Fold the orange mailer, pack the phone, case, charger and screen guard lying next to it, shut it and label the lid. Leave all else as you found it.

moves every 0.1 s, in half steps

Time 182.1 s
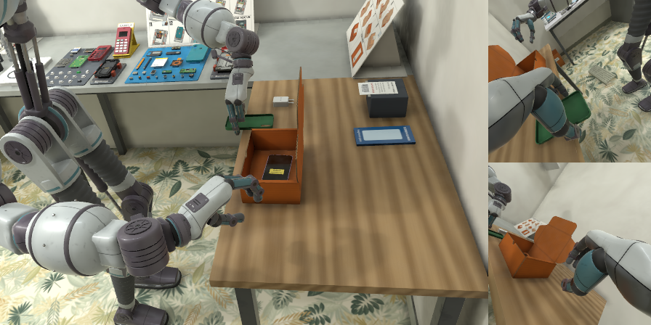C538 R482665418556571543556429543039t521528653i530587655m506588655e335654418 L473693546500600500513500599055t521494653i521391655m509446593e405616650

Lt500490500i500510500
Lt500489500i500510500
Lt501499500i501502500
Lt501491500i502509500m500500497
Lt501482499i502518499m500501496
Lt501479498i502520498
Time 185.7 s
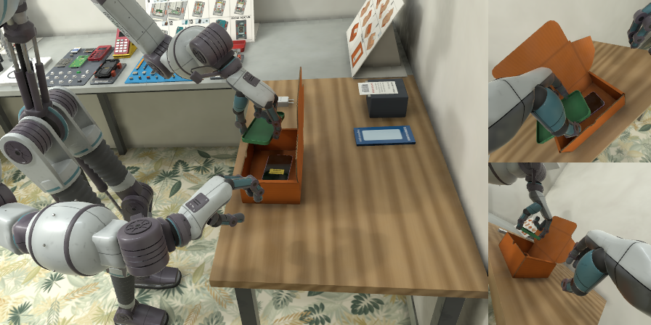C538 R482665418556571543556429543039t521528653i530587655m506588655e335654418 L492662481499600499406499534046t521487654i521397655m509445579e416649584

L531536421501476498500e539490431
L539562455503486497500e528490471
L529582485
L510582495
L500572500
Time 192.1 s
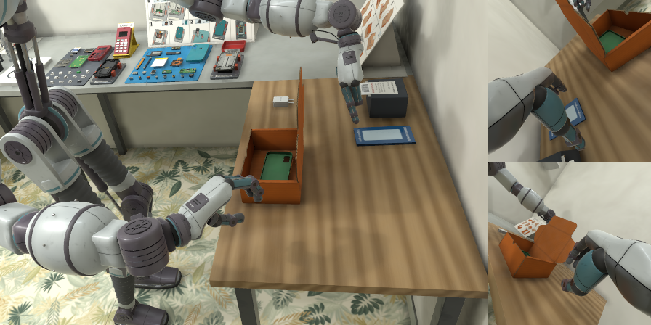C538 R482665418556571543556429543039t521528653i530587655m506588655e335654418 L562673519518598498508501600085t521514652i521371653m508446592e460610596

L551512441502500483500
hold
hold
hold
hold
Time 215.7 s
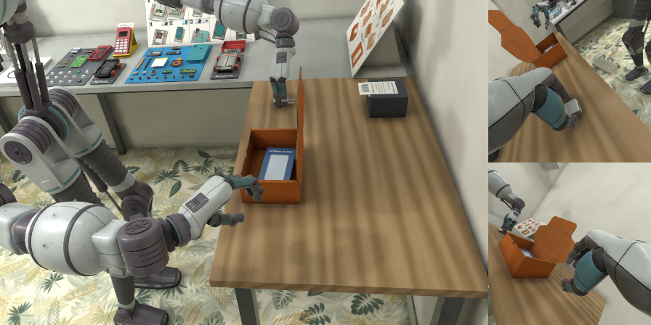C538 R482665418556570543556429543039t521528653i530587655m506588655e335654418 L509691572500600500513500599017t521469654i523416656m508446593e420611645

Lt500497499i500505499m500500499
Lt501491497i502509497m500500496
Lt501487496i502513496
Lm500500496
Lt501486497i502515496m500500496
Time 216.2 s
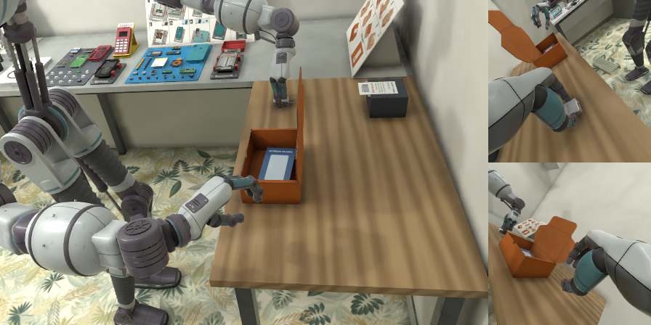C538 R481665418556570543556429543039t521528653i530587655m506588655e335654418 L509691571500600499513501599016t521468653i523417655m508446588e420612645

Lm500500496
Lm500500496
hold
Lm500500496
hold
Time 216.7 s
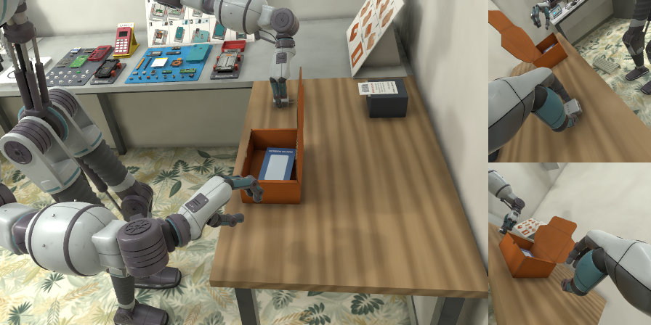C538 R481665418556570543556429543039t521528653i530587655m506588655e335654418 L509691571500600499513501599016t521468653i523417655m509446582e420612645

Lm500500496
L500498503
L500480503m500499498
L500448503
L500414500
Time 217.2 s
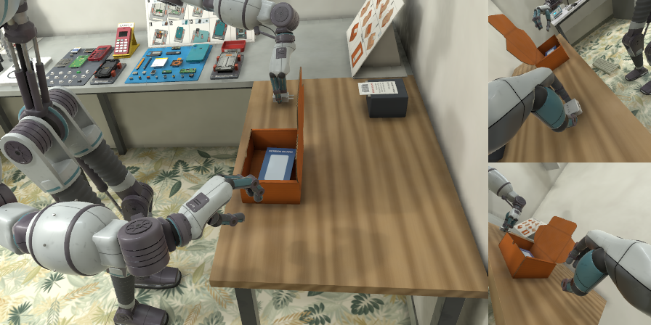C538 R482665418556570543556429543039t521528653i530587655m506588655e335654418 L509684572500600500513500599017t521468653i523417654m509445579e420610646

L497400492500492500500
L491402474500482500500
L486422456499470502500
L484450439499460502500
L481474430499454502500
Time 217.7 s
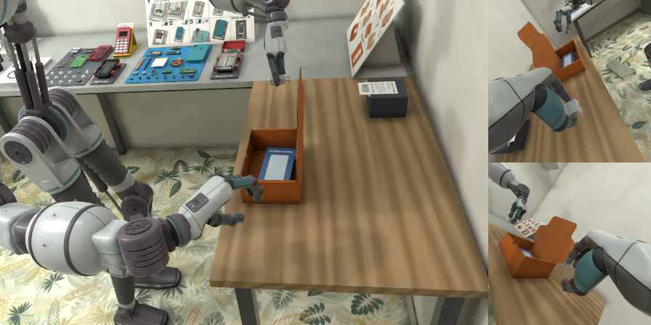C538 R482665418556570543556429543039t521528653i530587655m506588655e335654418 L506665562500600500490500600017t521468653i523417654m509445579e418603653

L481484428500450500500e485502508
L478486428500450500500
L478486428498450499500
L479486426498452499500
L479488426498452499500
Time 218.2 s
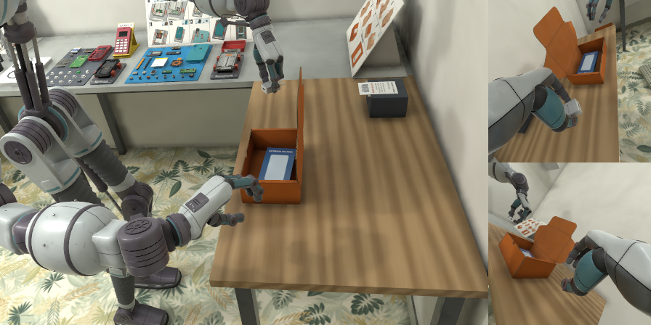C538 R482665418556570543556429543039t521528653i530587655m506588655e335654418 L501661544499600501449499586017t521468653i523417654m509445579e415607652

L480488425498450499500
L480488422498450499500
L483490416498450499500
L484492409501452498500
L487496399501456498500
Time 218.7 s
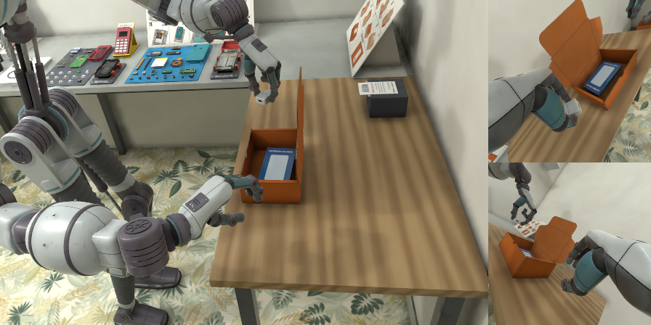C538 R482665418556571543556429543039t521528653i530587655m506588655e335654418 L497659523499600499418500557017t521468653i523417654m509445579e416623637

L491500391501464498500
L493506388501470498500
L496508388503474500500
L498510390503474500500
L499510388501476498500
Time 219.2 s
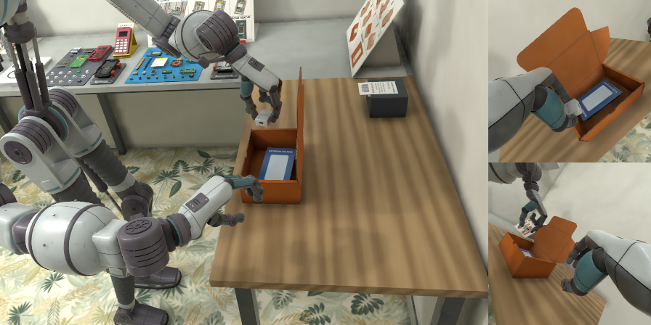C538 R482665418556571543556429543039t521528653i530587655m506588655e335654418 L496660496500600499406500534017t521468653i523417654m509445579e421640606

L502518393501478498500
L514528404503480500500e516522392
L522546429503486500500
L524564463
L516576490
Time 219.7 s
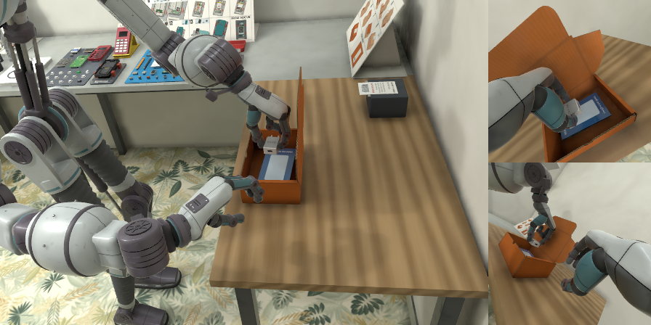C538 R482665418556571543556429543039t521528653i530587655m506588655e335654418 L500670478499600500403499522017t521468653i523417654m509445579e424645583

L507572501
L502560501
L497554500e485506508
L498538499
L500518500
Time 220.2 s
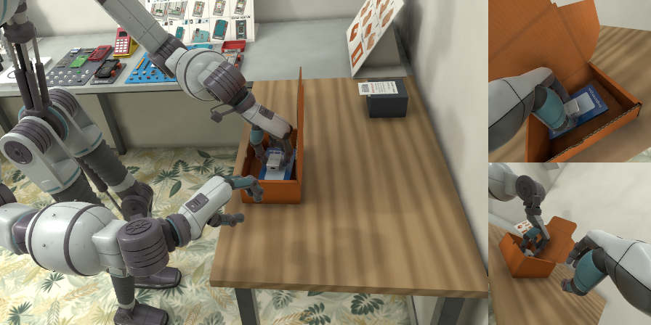C538 R482665418556571543556429543039t521528653i530587655m506588655e335654418 L500683478500600500403500523017t521468653i523417654m509445579e420647584

hold
hold
hold
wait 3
L501498498
hold
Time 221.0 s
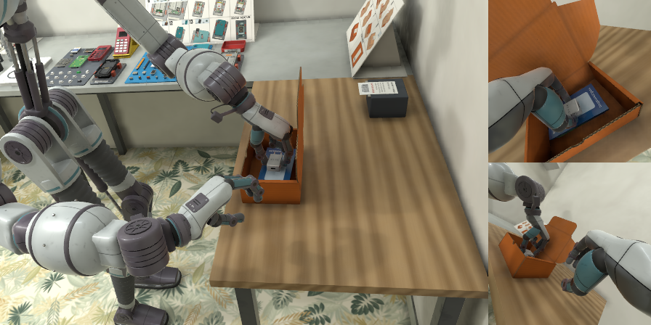C538 R482665418556571543556429543039t521528653i530587655m506588655e335654418 L500683478500600500403500523017t521468653i523417654m509445579e420647584

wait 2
Lt502490498i502511498
Lt501496499i501504499
Lt500501500i500499500
hold
Lt500501500
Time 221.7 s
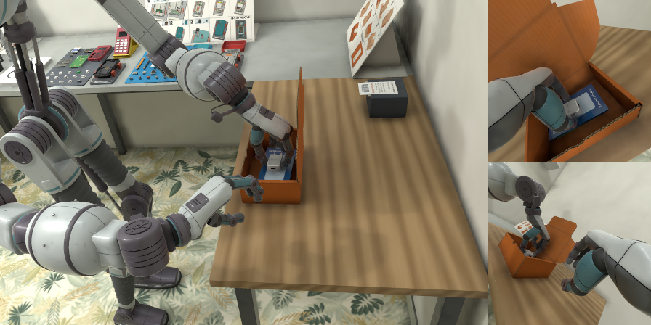C538 R482665418556571543556429543039t521528653i530587655m506588655e335654418 L500683478500600500403500523019t521470653i523415655m509445579e420647584

Lt500501500i500499500
Lt500503500i500497500
Lt500504500i499496500
Lt500502500m500500502
Lt500501500m500501507
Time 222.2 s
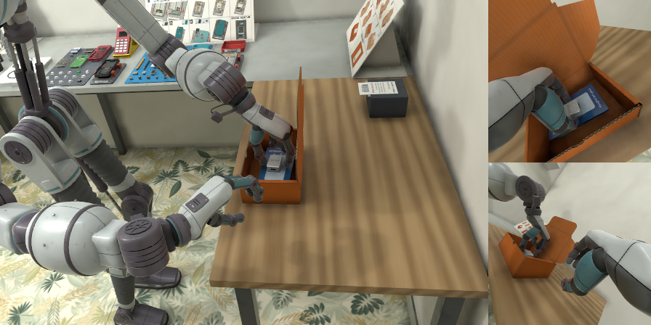C538 R482665418556571543556429543039t521528653i530587655m506588655e335654418 L500683478500600500403500523025t521473653i522412655m509445579e420647584

Li500499500m500500507
Lm500500508
Lm500500507
Lm500501505
L500498500m500500503
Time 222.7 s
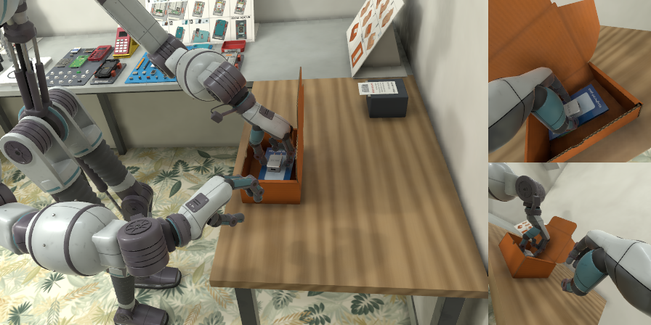C538 R482665418556571543556429543039t521528653i530587655m506588655e335654418 L500683478500600500403500523025t521474653i522411655m509446591e420647584

L500482500m500500502
L497462500
L487436502
L476422506
L463422518498510499500e508488533
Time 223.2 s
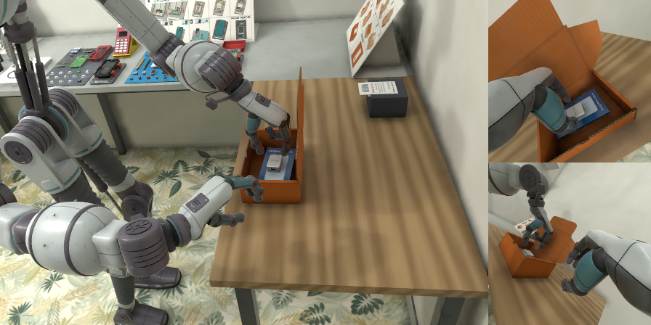C538 R482665418556570543556429543039t521528653i530587655m506588655e335654418 L498672478500600500403500523025t521474653i522411655m509446592e421647584

L457436534498522496500
L462450547498530493500
L472458550498534493500
L479462548498536493500
L482464545497534495500
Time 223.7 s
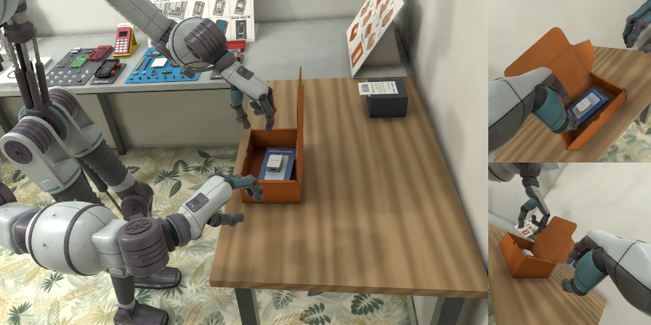C538 R482665418556570544556429543039t521528653i530587655m506588655e335654418 L490658489507600498411507546025t521474653i522411655m509446592e421641603

L488476529497522497500
hold
L499502502499502502500
hold
hold
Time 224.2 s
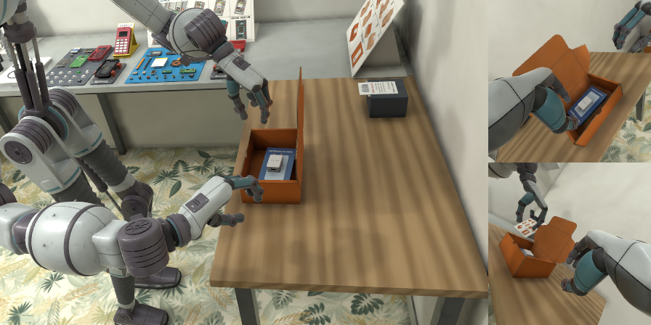C538 R482665418556571543556429543039t521528653i530587655m506588655e335654418 L489655492507600495416509554025t521474653i522411655m509446592e421638611

Lt500501500i500498500m500500501
Lt500510502i501488502m499501512
Lt500524502i502478502m498484540
Lt501530501i505470500m497449557
Lt501529497i505476497m498433546
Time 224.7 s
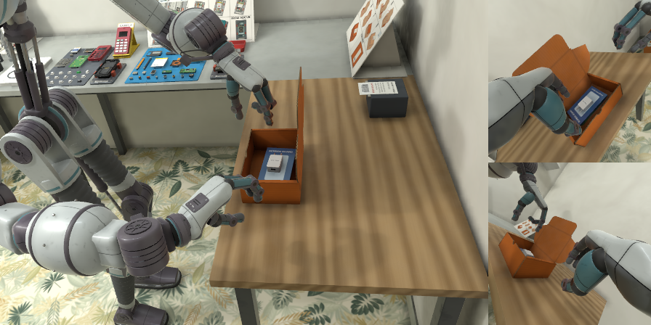C538 R482665418556571543556429543039t521528653i530587655m506588655e335654418 L489655492507600495416509554066t521495655i524387657m507430635e421638611

Lt500518497i505483497m499448520
Lm500472502
Lt500504499i502493498m500485499
hold
L503486497497496500500t500497501i501503500m500507500
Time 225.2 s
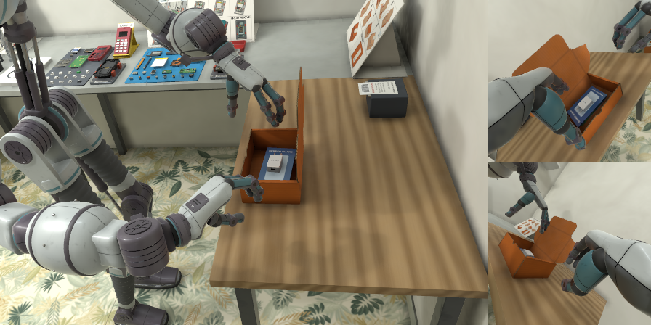C538 R482665418556571543556429543039t521528653i530587655m506588655e335654418 L489655492507600495416509554119t522514652i530371654m505371654e421638611

L505460494494488500500t500493501i500508501m500512500
L507440492492480501500t500490501i500510500m500512500
L508432491492478501500t500490500i500510500m500509500e520504467
L508434491492478501500t499490500i500510500m500509500
L509432492492478501500t499490500i500510500m500510500
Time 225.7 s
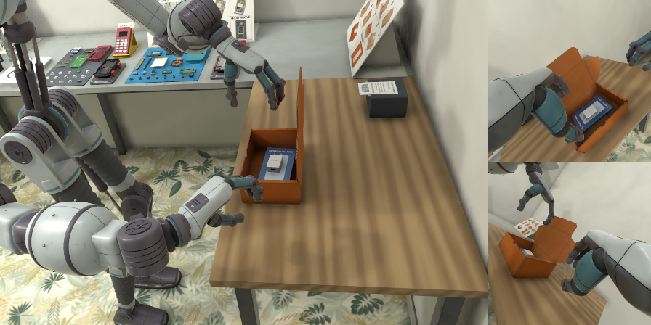C538 R482665418556571543556429543039t521528653i530587655m506588655e335654418 L490642490508599489409512540093t522500653i530386655m506388654e424639604

L508434491490478502500t500489500i500510500m500511500
L508434491493478502500t500489500i500510500m500511500
L512434489493478502500t500489500i500511500m500511500
L519436487493480502500t500489500i500511500m500511500
L530444487494482500500t500490500i500511500m500511500e538488456
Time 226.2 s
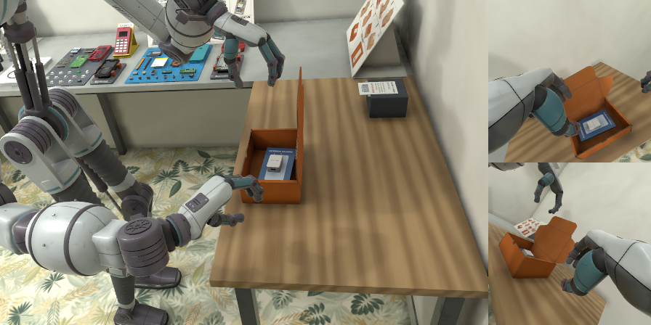C538 R482665418556571543556429543039t521528653i530587655m506588655e335654418 L493625488509598483403512521059t521484653i530403655m506405654e430640592

L543452487494486500500t500490500i500511500m500511500
L556464488497492500500t500491500i500511500m500505500
L564478487t500490500i500505500m500505500
L567484487t500499500i500501500m500501500
L567488487t501493499i500506499m500505499
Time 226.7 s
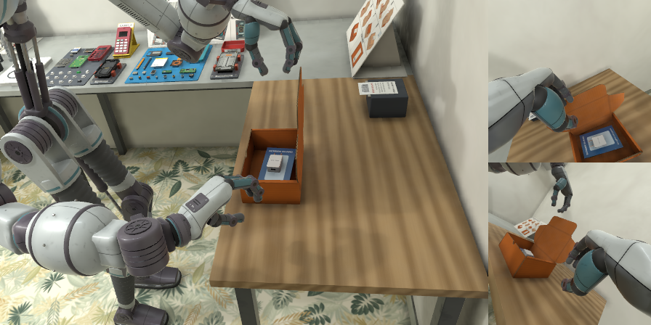C538 R482665418556571543556429543039t521528653i530587655m506588655e335654418 L507617484509598481402512514035t521471653i530415655m506416654e440635583

L561496487t500499500i500502500m500501500
L550512488t500496500m500501500
L533524489t500491498i500506498m500503499
L518532492t500499500i500499500m500500501e493506505
L507534492t500501500m500499500e488510508
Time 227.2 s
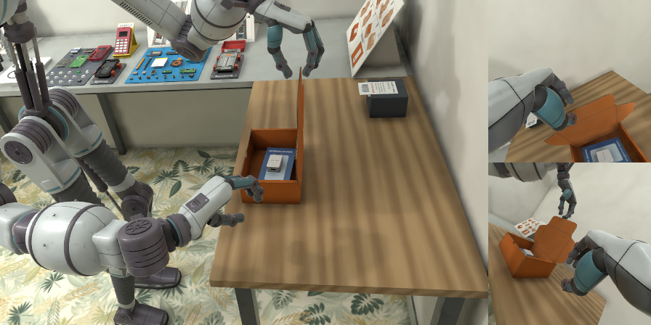C538 R482665418556571543556429543039t521528653i530587655m506588655e335654418 L518620481509598482402512514022t522463652i530421653m506419654e443633581

L502536494t500503501i500496501e485512508
L504536493e483512504
L504536493e485512503
L502528494e487510502
L500516497
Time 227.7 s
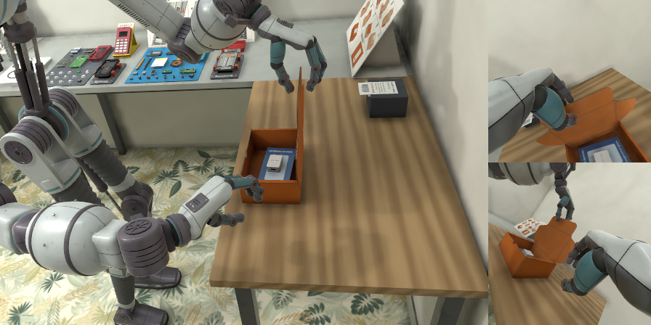C538 R482665418556571543556429543039t521528653i530587655m506588655e335654418 L519629479510598481402512514028t521466653i530417654m506417654e439635581

hold
hold
L500500500
Lt500498500i500501500m500501500
Lt500495500i500504500m500504500
hold
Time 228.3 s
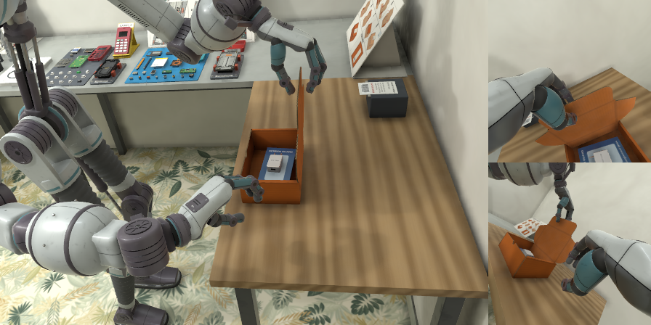C538 R482665418556571543556429543039t521528653i530587655m506588655e335654418 L519629479510598481402513514023t522463653i530420654m506419654e439636582

Lt500496500i500504500m500504500
Lt500497500i500504500m500504500
Lt500497500i500504500m500504500
Lt500497500i500505500m500504500
Lt500497500i500505500m500504500
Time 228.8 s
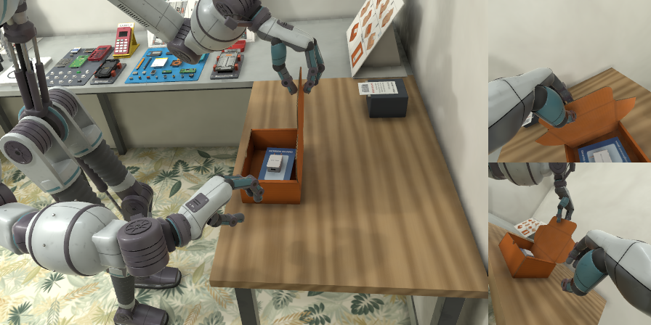C538 R482665418556571543556429543039t521528653i530587655m506588655e335654418 L519629479510598481402513514012t522458653i530426655m506425654e439636582

Lt500497500i500505500m500504500
Lt499496500i500505500m500504500
Li500505500m500504500
Lt500496500i500505500m500505500
Lt500496500i500504500m500505500
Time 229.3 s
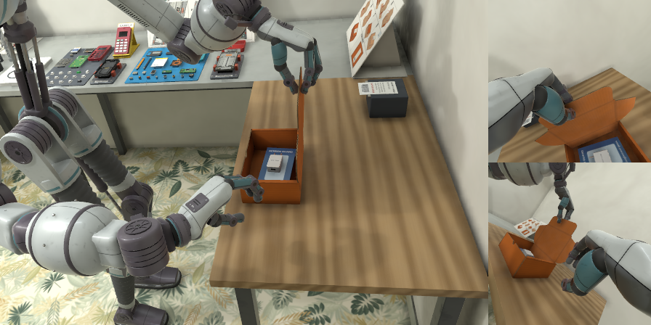C538 R482665418556571543556429543039t521528653i530587655m506588655e335654418 L519629479510598481402513514001t521454653i530433655m506432654e439636582

Lt500501500i500501500m500502500
Lt501488496i500509496m500502498
Lt503475490i499517492m501506496
Lt504465484i499523489m501509495
hold
Lm500509495
Li500523489
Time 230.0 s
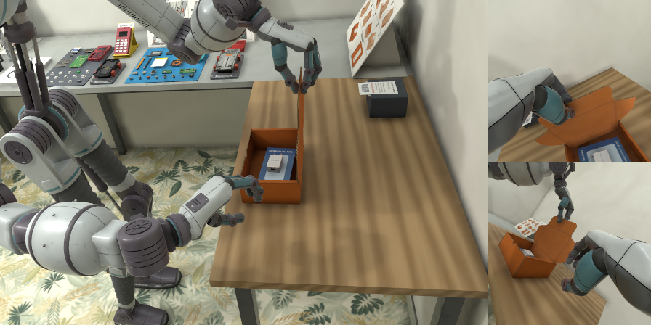C538 R482665418556570543556429543039t521528653i530587655m506588655e335654418 L519629479510598481402513514000t521451652i529434654m506434653e439636582

hold
hold
hold
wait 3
L478502504496500483500
L455504506495500466500
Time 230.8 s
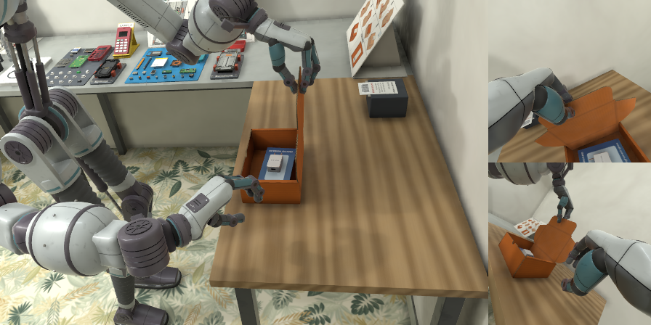C538 R482665418556571543556429543039t521528653i530587655m506588655e335654418 L517629479516597480403519514000t521451652i530434654m505434653e438637583

L440510509494500458500
L444510510495500456500
L454514508494500458500e423530552
L466516505493500457500e425526546
L473518503494500455500e423526539
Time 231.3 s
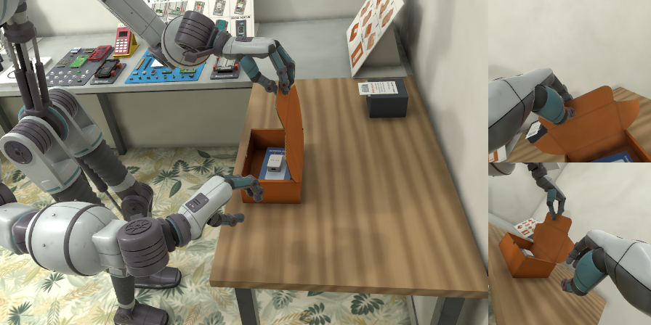C538 R482665418556570543556429543039t521528653i530587655m506588655e335654418 L507631481550583475417554511000t521451652i530434655m505434653e419645595

L476522503494500455500e420526531
L482526503495500456500e422524525
L489530501494500458500e423522518
L496536502494500458500t504470486i499525488m502510496e427522508
L502540501495500456500e432522502
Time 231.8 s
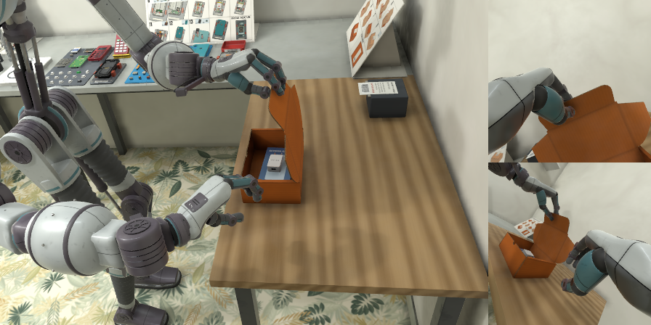C538 R481665418556570543556429543039t521528653i530587655m506588655e335654418 L504633481577557471442581508000t522449652i529433655m506433654e401651601

L508546499495500456500e446518495
L514548499496500459500e467512492
L513536498497500473500
hold
L506512500t504469485i500524489m500511494
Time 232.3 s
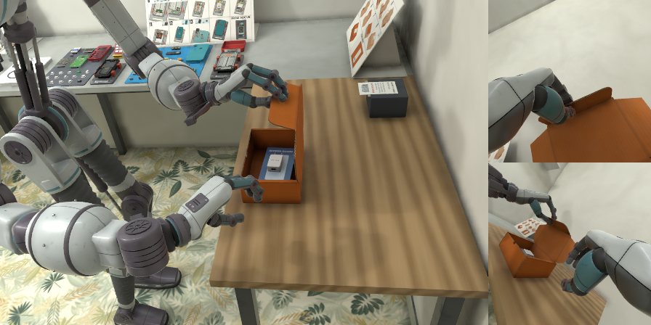C538 R482665418556571543556429543039t521528653i530587655m506588655e335654418 L506638481588537470463593505000t521450652i529433655m507432654e393653600

hold
L503510500
hold
Lt499513500i500501500m500501500
Lt499517501i500501500
Lt500518501i500499500
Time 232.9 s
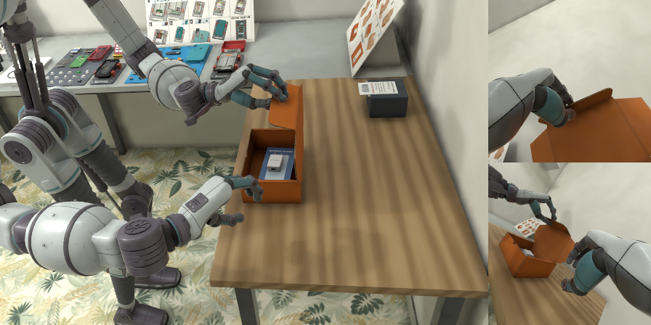C538 R481665418556571543556429543039t521528653i530587655m506588655e335654418 L506638481588537470463593505005t521458652i529433655m506432654e393653600

Lt498521501i500501500m501500500
Lt497515500m500501500
Lt498507499
Li500502499
Lt500498500
hold
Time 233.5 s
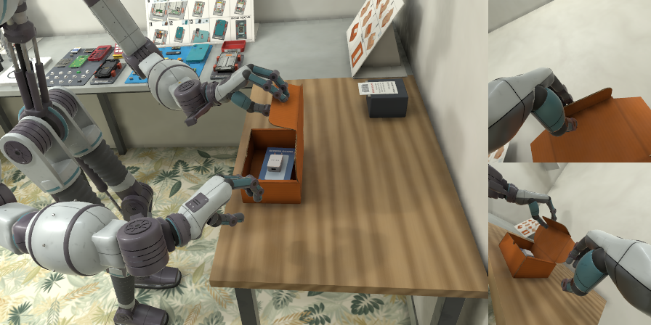C538 R482665418556570543556429543039t521528653i530587655m506588655e335654418 L506638481588537470463593505024t518476652i529432655m506431655e393653600

hold
L514518499499500486500
L527530497497500473500
L534542495496500465500
L530538496495500469500m500502499
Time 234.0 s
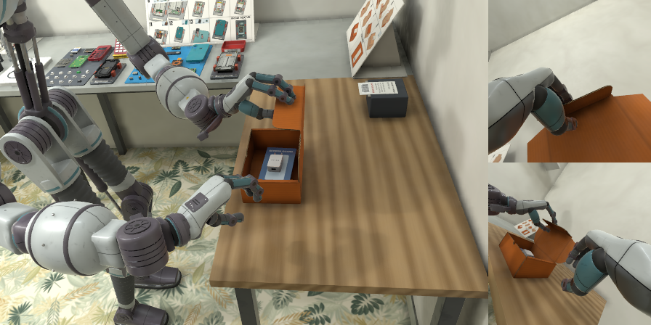C538 R481665418556571543556429543039t521528653i530587655m506588655e335654418 L511642481593519470481598503025t518476652i529430655m506430655e398652598

L513518498498500493500
L496492499503500521500m500504498
L483474501505500536500
L480470504506500539500
L487472502506500539500m500502499
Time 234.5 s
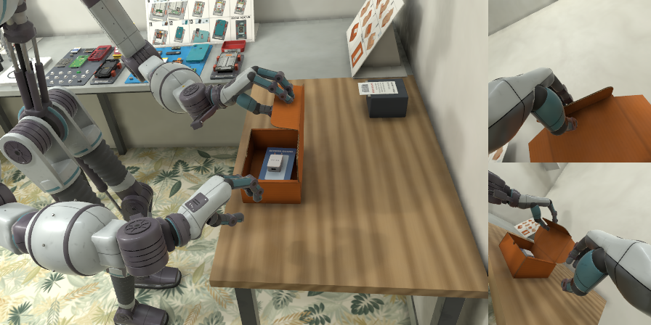C538 R481665418556570543556429543039t521528653i530587655m506588655e335654418 L509639481588538471462592505023t518476652i529433655m506432654e393654597

L496472502506502539500
L499472502506502539500
L493472502505500536500
L478470504503500524500
L464468511501500511500e507492519
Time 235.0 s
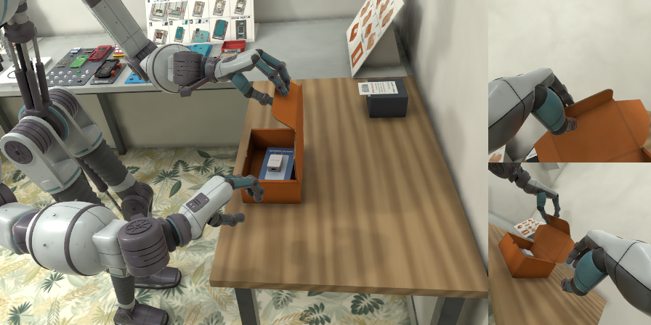C538 R482665418556570543556429543039t521528653i530587655m506588655e335654418 L506632482574561472438578508022t518476652i529433655m506433653e396654596

L456466517502500504500
L456466520503502503500
L455474527506510505500t500501500
L457486540509520508500t499502500
L463496552512530510500t499503500e530432630
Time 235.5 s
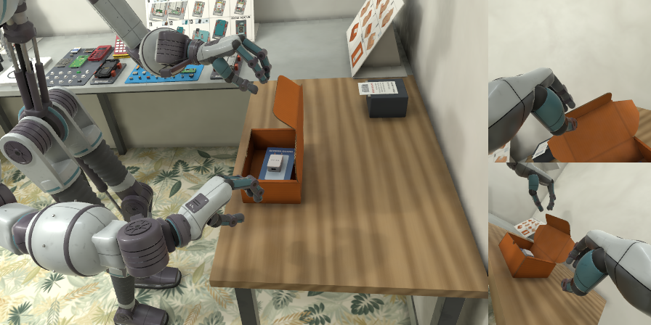C538 R482665418556570544556429543039t521528653i530587655m506588655e335654418 L494626489568566469436575518023t518477652i529434655m506433653e395650608

L469508558515536513500e544408647
L471514557517538514500e549388651
L473514556518538516500t500501500
L473512556518538516500
L474514554517538514500
